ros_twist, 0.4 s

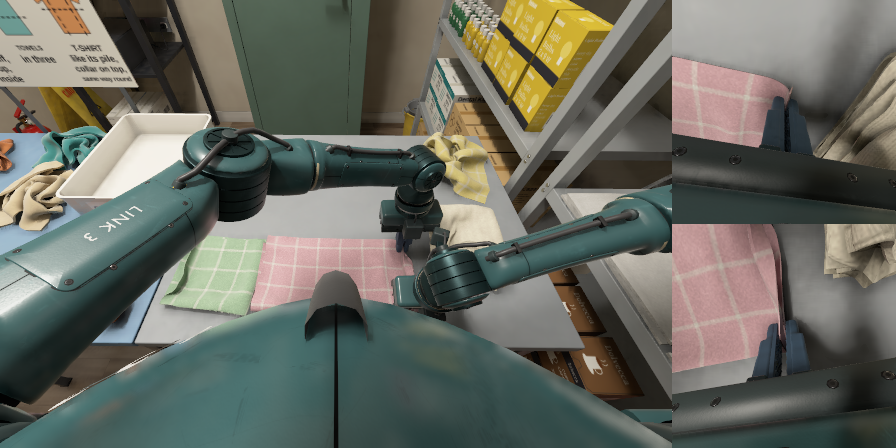R 307 -151 839, 26 -2 -96, 1 -100 3, 7. L 432 -146 836, -8 -3 -100, 0 -100 3, 2. Base. Head 0 53. Camera 103 0 1346, 61 0 -79, 0 -100 0

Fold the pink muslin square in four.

right_twist: {linear: {x: 0.002, y: -0.034, z: 0.015}, angular: {x: -0.22, y: 0.01, z: -0.02}}
right_gripper: {position: 0.007}
left_twist: {linear: {x: -0.001, y: -0.035, z: 0.016}, angular: {x: -0.21, y: 0.00, z: 0.01}}
left_gripper: {position: 0.001}
cmd_vel: {linear: {x: 0.000, y: 0.000}, angular: {z: 0.000}}
head: {pan: 0.00, tilt: 0.00}
